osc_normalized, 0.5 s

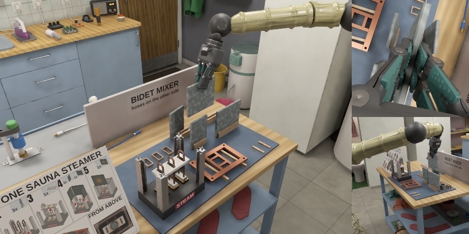R 824 -204 258, 6 42 -91, 99 -14 0, 9. Camera 221 668 788, 54 -64 -54, -77 -64 -2

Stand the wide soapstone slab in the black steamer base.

[-0.152, 0.667, 0.292, 0.000, 0.000, 0.000, 1.00]
